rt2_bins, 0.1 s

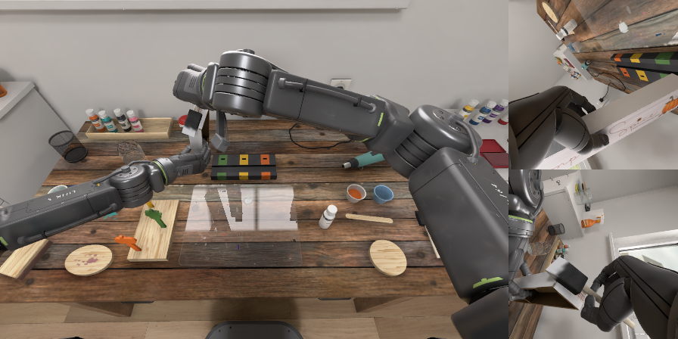R 526 114 1158, 65 1 -76, 27 93 24, 0, tips 15 29 91, 16 46 91, 5 38 52, -8 36 47, -18 35 43. L 552 151 995, 99 -7 -11, 10 95 29, 16, tips 14 -21 105, 18 -57 106, 4 -42 103, -10 -45 102, -23 -47 92. Base. Head 0 52. Camera 129 2 1439, 62 0 -79, 0 -100 0

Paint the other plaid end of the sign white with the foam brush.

0 137 126 131 128 128 128 255 128 128 128 128 128 128 128 128 128 128 128 128 128 128 128 128 128 128 128 128 128 250 128 128 128 128 128 128 128 128 128 128 128 128 128 128 128 128 128 128 128 128
